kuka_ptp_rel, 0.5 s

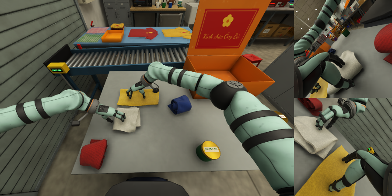R joints 94 27 -77 60 132 -61 -34, 592 63 26, 0 4 -100, -1 100 4, 74, tips 12 -5 104, 18 80 107, 4 83 105. L joints 60 76 -58 115 133 -50 -46, 441 152 25, 0 -24 -97, -1 97 -24, 50, tips 13 -8 105, 17 -70 105, 4 -71 105. Torso joints 150. Base. Head 0 36. Camera 212 2 475, 64 0 -77, 0 -100 0

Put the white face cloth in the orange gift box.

R: PTP_REL {A1 0.02, A2 0.52, A3 -0.21, A4 1.34, A5 -0.51, A6 0.57, A7 0.72}
